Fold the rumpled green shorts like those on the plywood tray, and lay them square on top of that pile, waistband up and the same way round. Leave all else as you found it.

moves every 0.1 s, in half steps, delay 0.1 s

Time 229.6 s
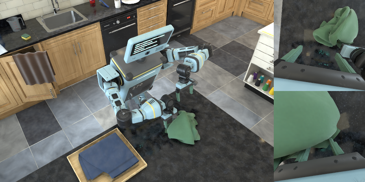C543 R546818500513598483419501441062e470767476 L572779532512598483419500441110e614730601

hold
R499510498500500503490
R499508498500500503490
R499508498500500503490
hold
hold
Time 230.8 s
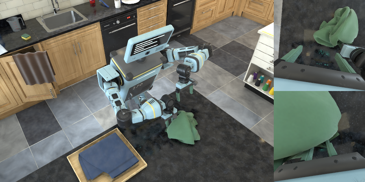C543 R546818501513598483419501441036e470767476 L572779532512598483419500441110e614730601

hold
R498508497
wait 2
R496508498500500503503
R496508498500500503490
hold
R499508498
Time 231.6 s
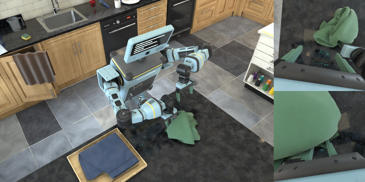C543 R546818500513598484419501441027e470767476 L572779532512598483419500441110e614730601

R499508498500502503497
hold
hold
hold
hold
R499508498498500501490
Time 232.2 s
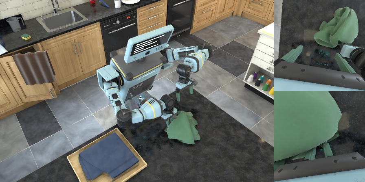C543 R546819500513598484419501441024e470767476 L572779532512598483419500441110e614730601

hold
hold
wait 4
R497508500501500502493
R497508500501500502493
hold
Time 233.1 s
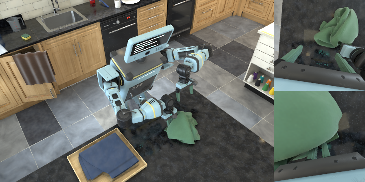C543 R546819500513598483419501441008e470767476 L572779532512598483419500441110e614730601

hold
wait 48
R498498497
R498488497
R498474494498500501495
R495464494
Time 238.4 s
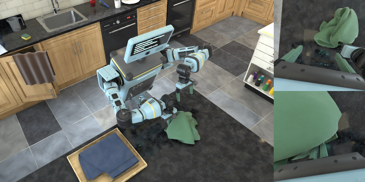C543 R546817500513598483419500441006e470765476 L572779531512598483419500441110e614730601

R491460492
R490460490
R489462489
R487464490
R485466487
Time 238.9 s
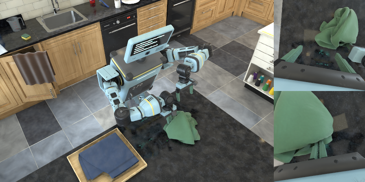C543 R543806498512598483419500441003e467760475 L572779531512598483419500441110e614730601

R482466483
R479466483
R477468483501500502500
R474470482
R471470479
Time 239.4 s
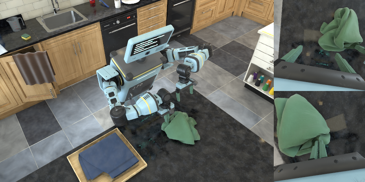C543 R538797493512598483419500441003e461756473 L572779531512598483419500441110e614730601

R470472478
R466474476
R463476475
R464476472
R464478472
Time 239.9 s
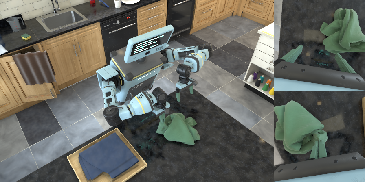C543 R529790487512598483419500441003e451753471 L572779531512598483419500441110e614730601

R465482474e458486497
R470488480e466490498
R477492487
R490498493
hold
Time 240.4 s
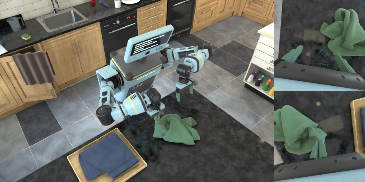C543 R521786482512598483419500441003e443752471 L572779531512598483419500441110e614730601

hold
R500500500
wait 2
R506486501498500497500 L506498505497502500500
R513470500494498495500 L515494509495504496500
R521454501490498493500 L522488516491506495500
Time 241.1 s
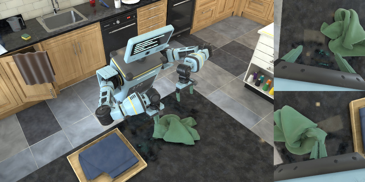C543 R521785481513598483419500441003e443751471 L573779532512598482419500442110e614730602

R527442502487498490500 L527486519488508494500
R531432501485496487500 L531484521487510493500
R533428500483496488500 L534482522487510493500
R533424500483496488500 L533482520485512494500
R533424500485496487500e513448513 L530484520484512492500
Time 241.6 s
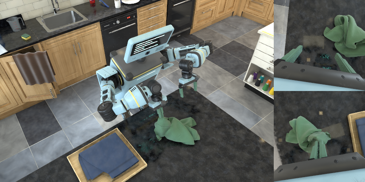C543 R529767482524592470421500439003e449741473 L581774537517594469414499449110e619733617

R530426497485496487500e503440518 L529484518485510491500
R529424495483496488500e506446518 L527484515485510491500
R528424496483496488500 L525486513487510493500
R528424496483496485500 L524486512487510493500
R525424493485496487500 L522486509484510492500
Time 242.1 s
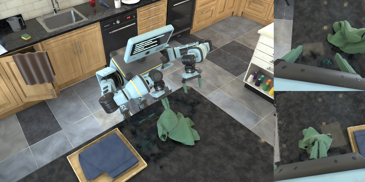C543 R537747481535584458423500436003e452728477 L589770542520587455409499459110e621737631

R522422493485496487500 L519486505484512492500
R522422493483496485500 L517488502484512495500
R522422493482496483500 L514488502483514498500
R521424491482496483500 L511488501483514498500
R523420490484496482500 L511488501483514498500
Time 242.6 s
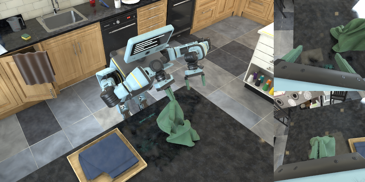C543 R543726479547571448426500433003e454721481 L594766543518578440405498470110e621742643

R523422490485494484500 L513488500483514498500
R523420490485494484500 L513486500482514499500
R521420489484496482500 L511486501482514499500
R521420489484496482500 L511488501482516499500
R520420487482494483500 L510490500482516499500
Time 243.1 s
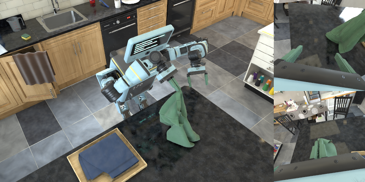C543 R549707476558557442428502430003e456716485 L597763543511568427402496482110e620747652

R519418485484494482500 L509490498483514498500
R519420485484496482500 L507488500483514498500
R517420487484496482500 L507488500482514499500
R517420487484494482500 L507490500482514499500
R518418484484494482500 L506490498482514499500
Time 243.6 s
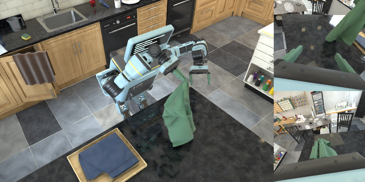C543 R554683472569536437432502427003e459710489 L600760543500553415400496498110e617753662

R517418482482496483500 L505490496482514499500
R517420482482496483500 L505490496483514498500
R513422485484494482500 L502492496483514498500
R511428484486494485500 L499492496484512499500
R507444487489496489500 L499494496487510500500
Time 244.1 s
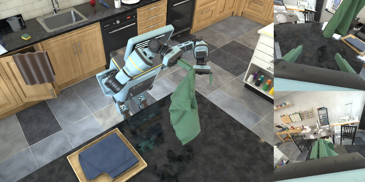C543 R558664468575518437435500424003e462707493 L601757542490540409401499510110e615756667

R505460491491498489500 L500496497492508499500
R504478495
hold
hold
hold
